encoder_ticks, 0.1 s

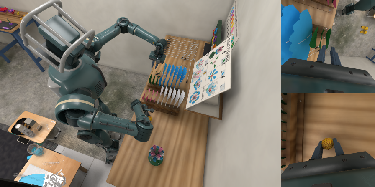R joints 75 18 -124 104 -141 68 119, 407 -70 822, 41 -7 -91, -16 -99 0, 33. L joints 98 41 -107 84 -79 90 -75, 492 257 1033, -18 8 -98, -89 42 20, 17. Torso joints 487. Base. Camera 317 -602 1877, 4 59 -81, 99 -11 -3
2906,2248,643,3227,440,2824,3400,33,3165,2517,828,3002,1149,3072,1199,17,487,0,0,2048

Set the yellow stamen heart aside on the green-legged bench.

2901,2192,631,3244,412,2822,3369,0,3163,2516,827,3002,1148,3070,1199,17,489,0,0,2048
